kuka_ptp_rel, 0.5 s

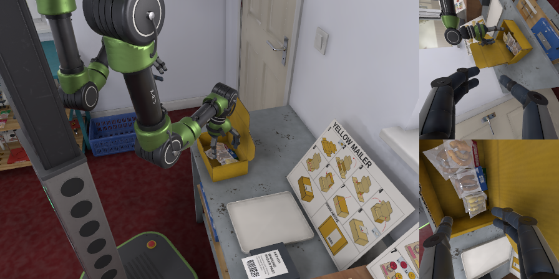R joints -19 -1 93 10 -104 41, 464 -108 126, 39 -14 -91, 85 -32 41, 71, tips 0 -75 146, 12 12 147, -12 13 146. L joints 37 -13 126 28 -111 -98, 387 236 325, 36 -84 -42, -2 44 -90, 34, tips 0 26 145, 12 -25 147, -12 -25 147. Torso joints 796. Base. Camera -201 -859 977, 47 62 -63, 79 -62 -3

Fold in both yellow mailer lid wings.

R: PTP_REL {A1 0.01, A2 -0.02, A3 0.13, A4 0.00, A5 -0.10, A6 0.01}
L: GRIP(34.3)
